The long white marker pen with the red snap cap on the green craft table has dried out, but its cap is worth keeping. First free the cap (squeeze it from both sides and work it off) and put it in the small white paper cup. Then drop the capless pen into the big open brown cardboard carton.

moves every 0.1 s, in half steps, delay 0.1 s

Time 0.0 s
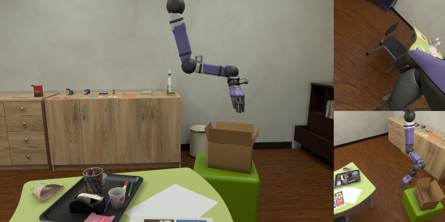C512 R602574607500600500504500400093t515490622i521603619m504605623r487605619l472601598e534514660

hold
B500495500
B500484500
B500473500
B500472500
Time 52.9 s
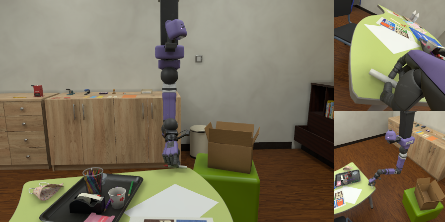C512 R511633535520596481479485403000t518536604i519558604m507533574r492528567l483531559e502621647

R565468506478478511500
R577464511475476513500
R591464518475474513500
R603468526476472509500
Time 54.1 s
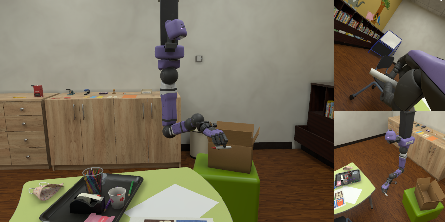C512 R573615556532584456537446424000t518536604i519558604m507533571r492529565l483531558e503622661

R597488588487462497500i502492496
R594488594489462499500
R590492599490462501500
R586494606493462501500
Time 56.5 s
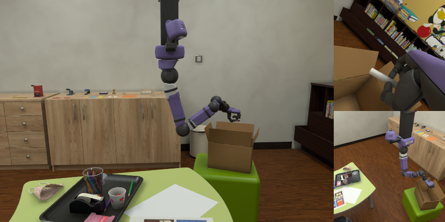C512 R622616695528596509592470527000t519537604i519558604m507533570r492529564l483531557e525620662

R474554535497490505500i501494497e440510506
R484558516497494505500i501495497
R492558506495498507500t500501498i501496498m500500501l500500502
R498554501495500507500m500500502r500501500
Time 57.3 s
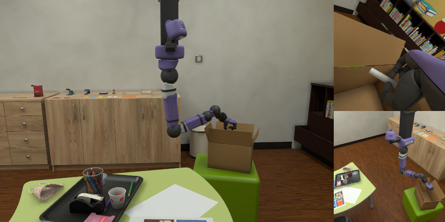C512 R617638702517598506593481533000t519536603i519558604m507533574r492530566l483531559e510622663

Rl501500502
hold
R500500500t500501500l500500501
Ri500499499
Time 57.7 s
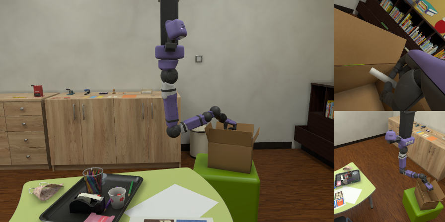C512 R617638702518598506593481533000t519536603i519558604m507533574r492529568l483531560e509622663

Rt500499500i500501500r500500499l500500499
Rt500498499i500502500
Rt500496499i500503500l501500500
Rt500496500i499504501
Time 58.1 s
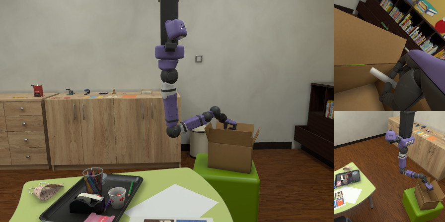C512 R617639702518598506593481533000t519534603i519560605m507533575r492529567l482531559e509622663

Rt499490501i498510501m500501503r500500503l501500504
Rt498489502i498513500l500500505
Rt498491502m500501503r500500503
Rt499496501m500503508r500501503l500500505
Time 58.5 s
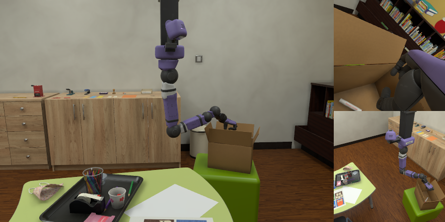C512 R617639702518598506593481533015t518523605i517572605m507534577r492529570l482530563e509622663

Rr500501503l501500505
Rm499502507r499501503
R500498500r499501503l500501502
R500482500505496493500r499501503l500501502
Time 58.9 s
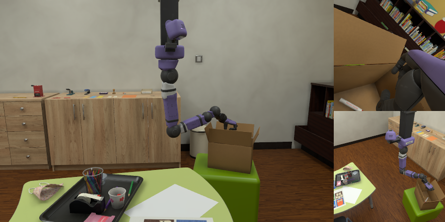C512 R617639702518598506593481533020t517521605i517575605m506536585r492530575l482530568e509622663

R500462500510492484500m500500501
R499450498510490478500l501501502
R497444500509488480500r500500501
R500440503509486482500l500501501
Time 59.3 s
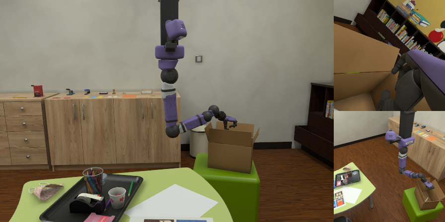C512 R617630702528595513588469536020t517521605i517575605m506536587r491531578l482531570e508622662

R501438502508484485500l500501501
R500436503505482491500
R498436501501482494500
R502456499
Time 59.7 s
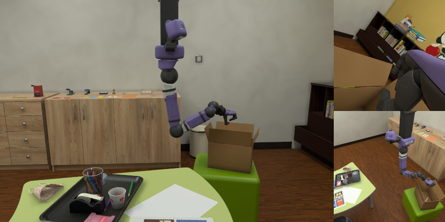C512 R617617703536591521579459545020t517521605i517575605m506536587r491531579l482532570e514622662

R502484499500496500500
hold
hold
hold
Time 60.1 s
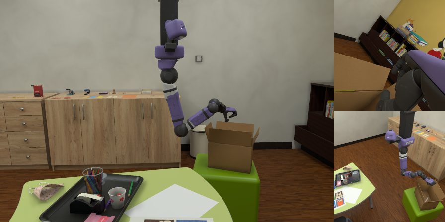C512 R617613702536591522578458547020t517521605i517575605m506536587r491531579l482532570e522620660

hold
hold
hold
hold
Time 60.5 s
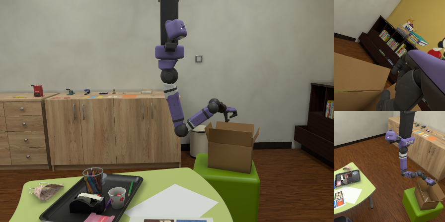C512 R617613702535591522578458547020t517521605i517575605m506536587r491531579l482532570e523620660

hold
hold
hold
hold
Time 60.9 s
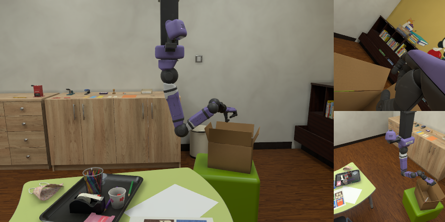C512 R617613702536591522578458547020t517521605i517575605m506536587r491531579l482532570e523620660

hold
hold
hold
hold
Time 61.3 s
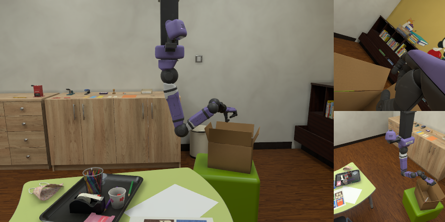C512 R617613702536591522578458547020t517521605i517575605m506536587r491531579l482532570e523620660

done
